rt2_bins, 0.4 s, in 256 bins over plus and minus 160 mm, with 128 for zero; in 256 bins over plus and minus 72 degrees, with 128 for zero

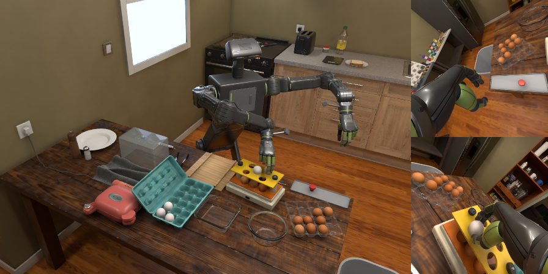R 452 -7 930, 22 -11 -97, 88 -39 25, 35, tips 15 22 124, 24 72 126, 6 71 125, -10 42 58, -22 41 52. L 522 352 1053, 0 0 -100, -95 30 0, 34, tips 15 -22 124, 24 -71 125, 6 -71 125, -10 -40 66, -21 -39 60. Base. Camera 1577 -769 1910, -80 30 -52, 35 94 1

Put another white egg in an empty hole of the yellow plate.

0 128 128 128 128 128 128 146 129 121 129 128 133 128 128 133 129 128 128 127 128 128 127 128 128 128 128 128 128 165 128 128 128 128 128 128 128 128 128 128 128 128 128 128 128 128 128 128
